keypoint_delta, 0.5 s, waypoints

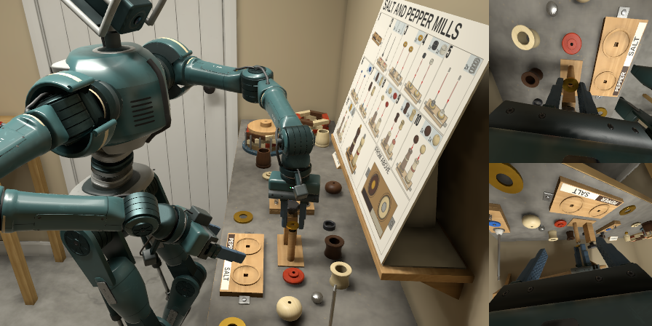R -41 517 651, 67 62 41, -53 1 85, 94. L 111 546 765, 2 100 0, -98 2 21, 28. Base. Camera 662, 0 45 89, 100 0 0

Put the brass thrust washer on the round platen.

R500500500502500496497500504 L478455555526499495470500507 B500500500
